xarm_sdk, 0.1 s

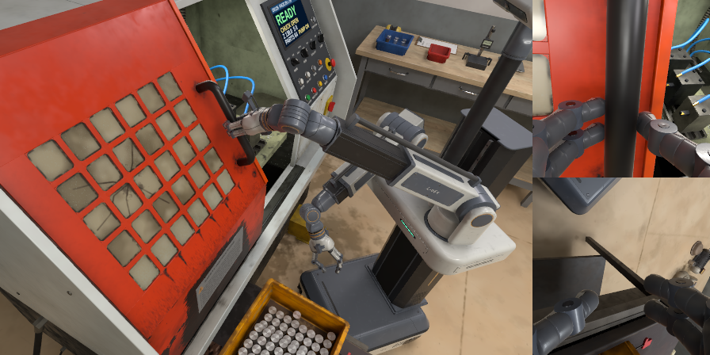R 357 65 752, -27 54 -80, -72 44 54, 36, tips 0 -27 145, 12 26 146, -12 26 147. L 682 -164 1313, 38 -76 -53, -84 -52 15, 21, tips 0 19 146, 12 -19 146, -12 -19 147. Camera 884 618 1862, -27 -68 -68, -95 31 8
right.set_servo_cartesian([356.9, 64.8, 752.1, 146.2, 15.6, -131.4])
right.set_gripper_position(246)
right.move_thumb(0.0, -27.3, 145.3)
right.move_index(11.5, 26.2, 146.5)
right.move_middle(-11.5, 26.3, 146.6)
left.set_servo_cartesian([681.9, -163.5, 1313.0, 164.4, -56.9, -45.4])
left.set_gripper_position(144)
left.move_thumb(0.0, 19.1, 145.5)
left.move_index(11.5, -19.4, 146.3)
left.move_middle(-11.5, -19.3, 146.6)

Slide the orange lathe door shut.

right.set_servo_cartesian([357.2, 65.4, 751.9, 146.2, 15.5, -131.4])
right.set_gripper_position(249)
right.move_thumb(0.0, -27.4, 145.2)
right.move_index(11.5, 26.8, 146.4)
right.move_middle(-11.5, 26.8, 146.5)
left.set_servo_cartesian([672.3, -172.3, 1313.4, 164.4, -56.9, -45.3])
left.set_gripper_position(38)
left.move_thumb(0.0, -9.4, 130.9)
left.move_index(11.5, 2.1, 137.7)
left.move_middle(-11.5, 4.3, 136.9)
